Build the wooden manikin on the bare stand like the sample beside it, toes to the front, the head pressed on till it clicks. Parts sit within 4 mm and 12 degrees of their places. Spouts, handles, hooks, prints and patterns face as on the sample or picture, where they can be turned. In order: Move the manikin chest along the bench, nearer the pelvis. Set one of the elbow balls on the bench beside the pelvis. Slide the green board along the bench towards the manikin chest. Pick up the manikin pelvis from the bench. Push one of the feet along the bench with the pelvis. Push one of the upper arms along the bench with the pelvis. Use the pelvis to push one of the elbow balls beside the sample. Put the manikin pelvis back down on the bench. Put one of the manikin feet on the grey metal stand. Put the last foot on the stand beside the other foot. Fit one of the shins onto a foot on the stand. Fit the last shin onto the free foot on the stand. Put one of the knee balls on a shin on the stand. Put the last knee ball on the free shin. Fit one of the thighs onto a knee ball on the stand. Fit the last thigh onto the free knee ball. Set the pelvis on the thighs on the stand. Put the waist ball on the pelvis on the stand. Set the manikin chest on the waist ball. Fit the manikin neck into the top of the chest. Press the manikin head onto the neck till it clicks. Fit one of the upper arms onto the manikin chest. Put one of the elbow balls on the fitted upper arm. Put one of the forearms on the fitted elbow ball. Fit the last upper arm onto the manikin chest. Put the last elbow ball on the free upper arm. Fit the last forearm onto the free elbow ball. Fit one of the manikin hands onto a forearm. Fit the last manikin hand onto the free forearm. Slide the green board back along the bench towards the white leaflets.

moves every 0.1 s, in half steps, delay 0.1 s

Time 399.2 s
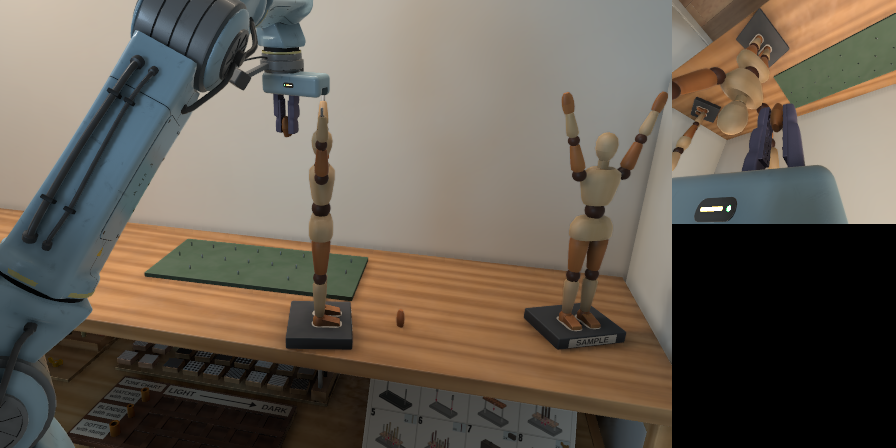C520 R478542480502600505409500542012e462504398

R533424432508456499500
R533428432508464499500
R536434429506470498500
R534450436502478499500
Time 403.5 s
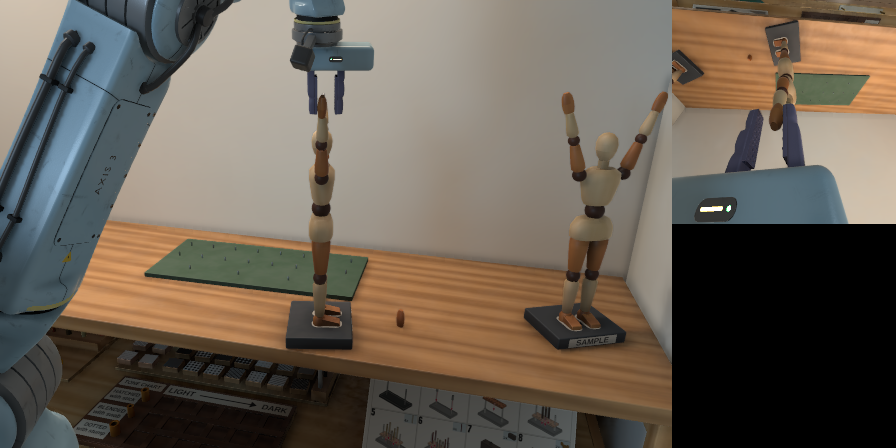C520 R491533455501599513400502495024e460496374

R496490500
R497478497
R503466492500502500500
R511456485
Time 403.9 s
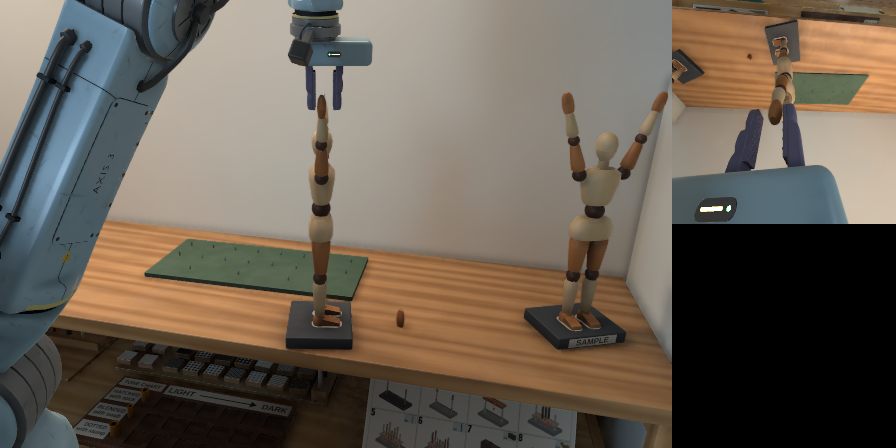C520 R490530455501599513400502495024e459495374

R524466479497508499500
R539494475496514500500
R553526476492524501500e527514502
R563550479488538503500
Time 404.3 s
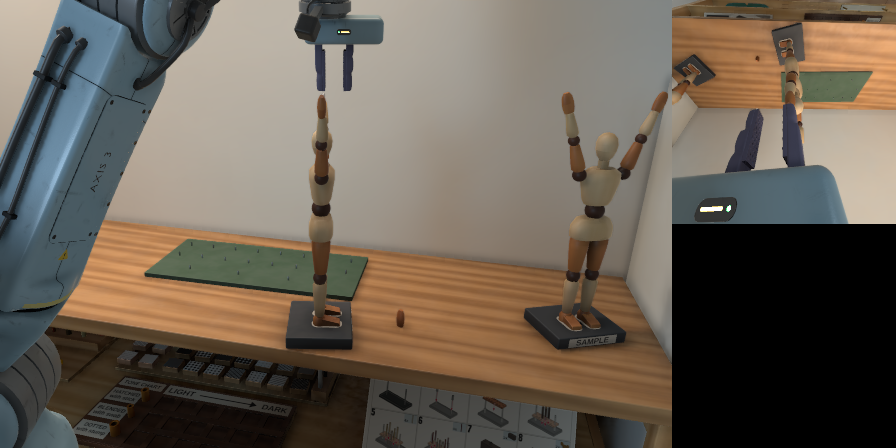C520 R495524451502599512400502501024e459495375

R561566486483552505500
R553570493479562507500
R548570500480568508500
R542570502480568510500
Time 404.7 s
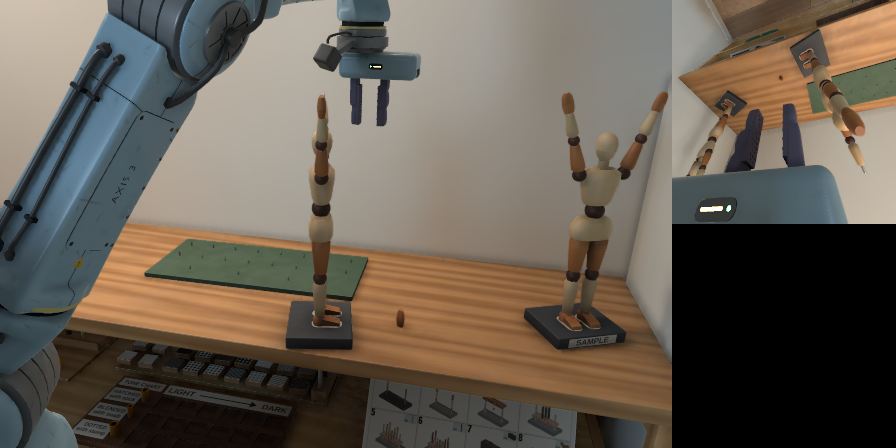C520 R508537447501600500407501536024e467501379

R539570506482568514500e552548543
R536570513483568516500e556556542
R535572516486570519500
R530572520489568520500
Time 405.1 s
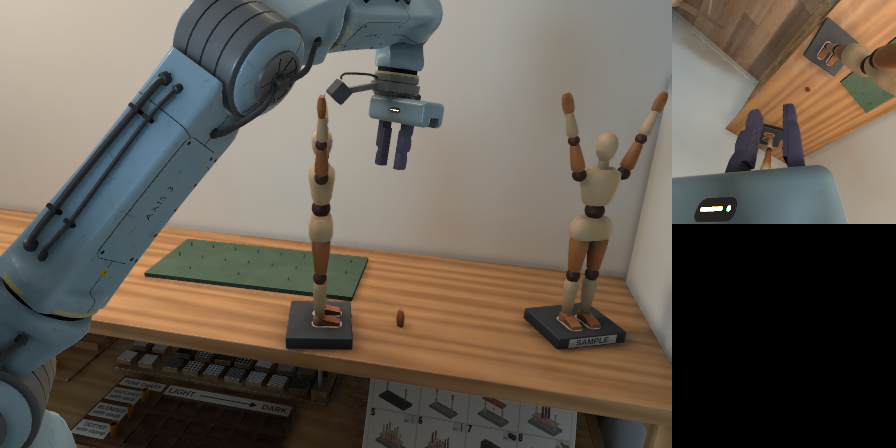C520 R517552449487599489437501578024e478511388

R527570523491566521500
R525572529495568524500
R523568529498566522500
R521564530500564522500
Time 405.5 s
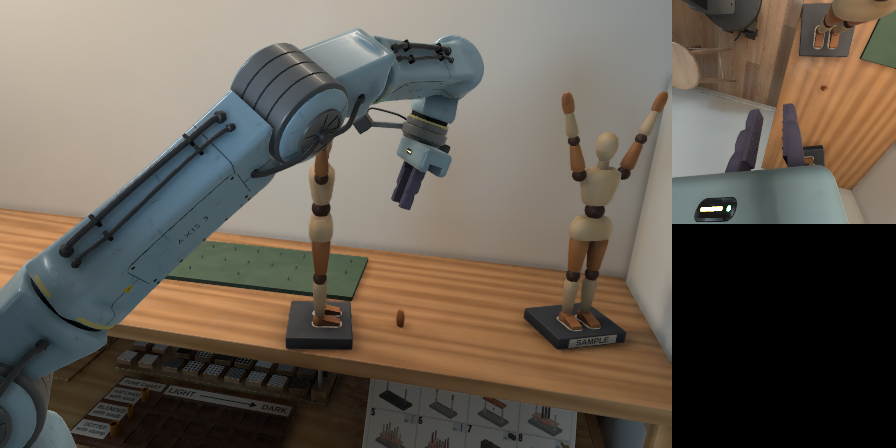C520 R523567454467594494483500599024e488524395

R519560531501560519500e537546491
R517558532505558517500
R517556532507556517500
R516556534509556518500
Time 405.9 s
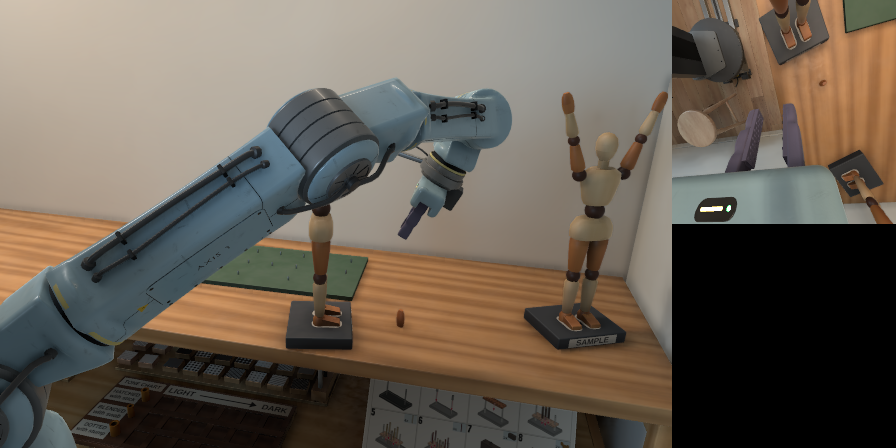C520 R528580461454588513529500596024e496534394

R517556536511556517500
R516556534512556514500
R514556535513554512500
R513558536513550510500e517518469
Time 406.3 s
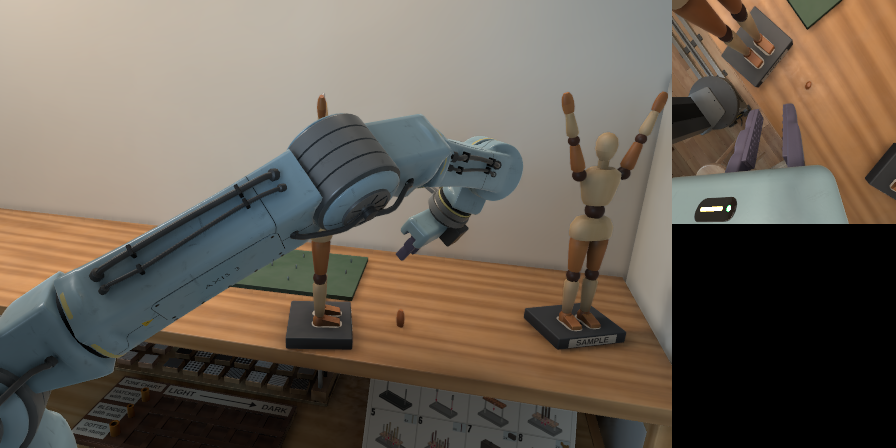C520 R531593468455580539565500576024e501539389

R513564538512546508500
R514574540513540505500
R510576535510530504500
R507570523507520501500
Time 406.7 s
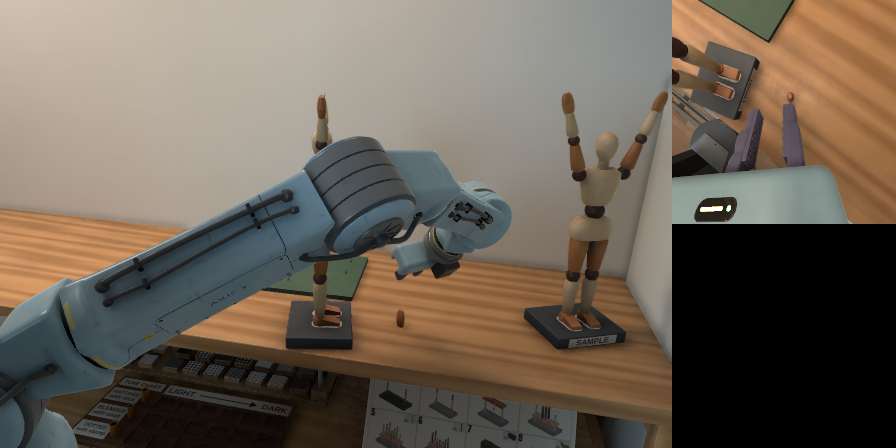C520 R534607477466573560587500549024e505544385

R503552512
R500538504502502499500
R501522502
R500514500
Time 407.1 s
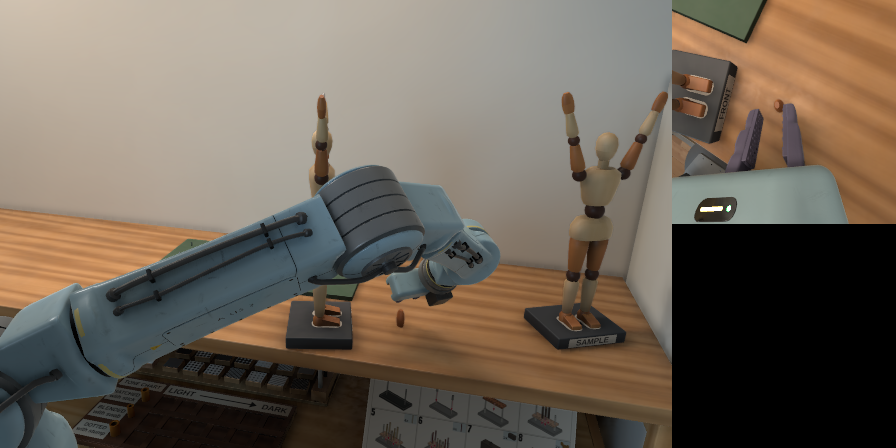C520 R535619480471570565591500541024e508551386

R500508500
hold
R500500500
hold
